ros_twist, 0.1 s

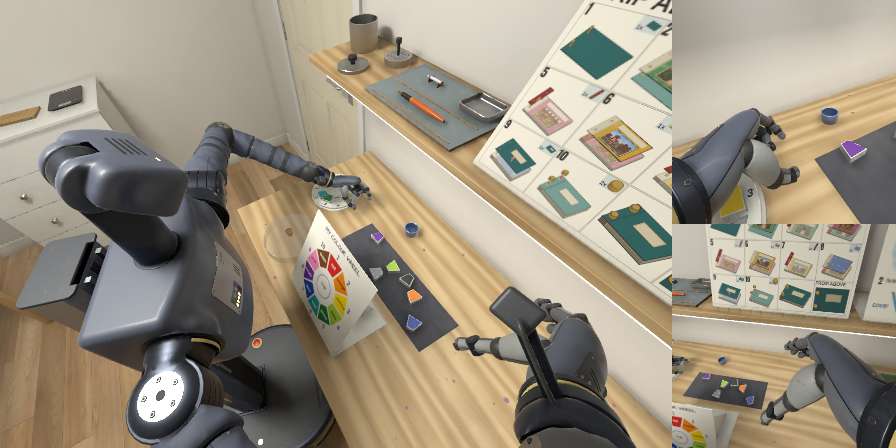R 526 -256 526, -8 57 -82, 99 15 0, 96, tips 15 -12 123, 21 106 124, 4 106 125, -13 107 122, -28 104 102. L 497 399 74, 34 -45 -82, -94 -21 -27, 31, tips 15 -15 124, 15 -79 125, 6 -43 74, -10 -41 66, -22 -39 59. Camera 331 -354 915, 5 63 -78, 98 -20 -10

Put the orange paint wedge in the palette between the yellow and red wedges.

right_twist: {linear: {x: 0.000, y: -0.001, z: 0.000}, angular: {x: 0.00, y: 0.00, z: 0.00}}
right_gripper: {position: 0.096}
right_thumb: {thumb_x: 0.000, thumb_y: 0.000, thumb_z: 0.000}
right_index: {index_x: 0.000, index_y: 0.000, index_z: 0.000}
right_middle: {middle_x: 0.000, middle_y: 0.000, middle_z: 0.000}
right_ring: {ring_x: 0.000, ring_y: 0.000, ring_z: 0.000}
right_little: {little_x: 0.000, little_y: 0.000, little_z: 0.000}
left_twist: {linear: {x: 0.079, y: -0.223, z: 0.004}, angular: {x: -0.10, y: -0.27, z: -0.82}}
left_gripper: {position: 0.031}
left_thumb: {thumb_x: 0.000, thumb_y: 0.000, thumb_z: 0.000}
left_index: {index_x: 0.000, index_y: 0.000, index_z: 0.000}
left_middle: {middle_x: 0.000, middle_y: 0.000, middle_z: 0.000}
left_ring: {ring_x: 0.000, ring_y: 0.000, ring_z: 0.000}
left_little: {little_x: 0.000, little_y: 0.000, little_z: 0.000}
